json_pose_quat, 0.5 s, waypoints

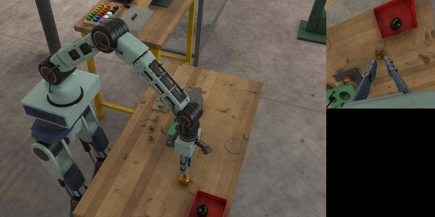R 595 -94 117, 1 0 -100, -7 -100 0, 28. Base. Camera 788 -823 1185, -26 65 -71, 93 37 0
{"arm": {"position": [0.595, -0.094, 0.117], "rotation": [0.002, -0.999, 0.036, -0.003], "gripper": 0.028}, "base": [0.000, 0.000, 0.000]}

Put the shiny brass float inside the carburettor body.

{"arm": {"position": [0.594, -0.089, 0.065], "rotation": [0.000, -0.999, 0.036, 0.001]}}
